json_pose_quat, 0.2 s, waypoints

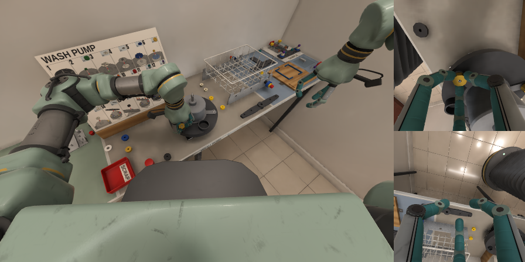R 440 -431 211, 1 0 -100, -23 97 0, 45, tips 0 -30 147, 26 15 146, -26 15 146. L 412 49 95, 8 -3 -100, 74 67 3, 20, tips 0 18 145, 15 -8 145, -16 -9 146. Base. Camera 95 -4 556, 53 -2 -85, -4 -100 0
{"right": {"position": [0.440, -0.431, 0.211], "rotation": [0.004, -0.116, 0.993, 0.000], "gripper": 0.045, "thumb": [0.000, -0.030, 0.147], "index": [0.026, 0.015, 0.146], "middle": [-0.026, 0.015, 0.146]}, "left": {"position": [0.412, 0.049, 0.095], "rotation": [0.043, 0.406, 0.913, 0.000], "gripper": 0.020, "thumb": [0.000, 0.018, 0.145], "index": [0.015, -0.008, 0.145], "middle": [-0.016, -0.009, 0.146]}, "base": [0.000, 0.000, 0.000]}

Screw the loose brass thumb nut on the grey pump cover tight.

{"left": {"position": [0.412, 0.048, 0.096], "rotation": [0.042, 0.449, 0.893, -0.002], "gripper": 0.025, "thumb": [0.000, -0.014, 0.124], "index": [-0.022, 0.011, 0.112], "middle": [0.023, 0.013, 0.109]}}
